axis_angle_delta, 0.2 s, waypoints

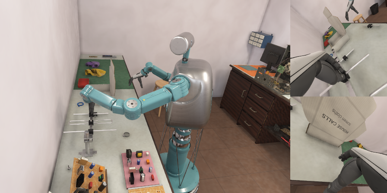R 491 -282 103, 0 0 -100, 100 0 0, 96, tips 15 -12 123, 21 106 124, 4 106 125. L 600 318 149, 0 -1 -100, -48 88 0, 3, tips 15 -37 124, 21 -55 125, 4 -56 125. Base. Camera 22 1313 886, 20 -86 -47, -96 -27 9

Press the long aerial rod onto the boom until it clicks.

right position: 0.1 0.0 -0.1; rotation: -0.35 0.93 0.06 0.1
left position: 0.0 0.1 -1.6; rotation: 0.51 0.86 0.02 0.5; gripper: 0.5; thumb: 0.0 0.0 0.0; index: 0.0 -0.1 0.1; middle: 0.0 -0.1 0.1
base: 0.0 0.0 0.0
